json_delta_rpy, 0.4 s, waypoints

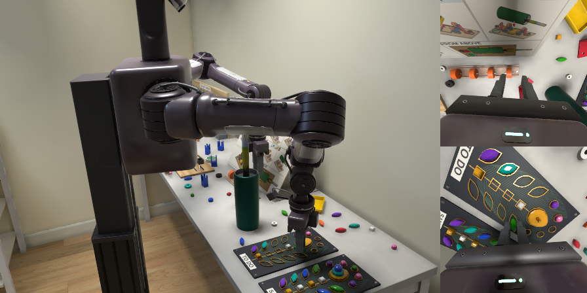R 407 -115 838, 0 0 -100, 55 84 0, 13. L 378 277 918, 0 0 -100, 15 -99 0, 34. Base. Camera 96 -957 1460, 11 94 -33, 99 -13 -5

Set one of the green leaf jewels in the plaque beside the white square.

{"right": {"position": {"x": 0.5, "y": -1.0, "z": -16.5}, "rotation": {"roll": 0.1, "pitch": -0.3, "yaw": 0.5}, "grip": 0.00}, "left": {"position": {"x": 0.1, "y": 0.0, "z": -0.1}}, "base": {"forward": 0.0, "left": 0.1, "turn_left": 0.0}}
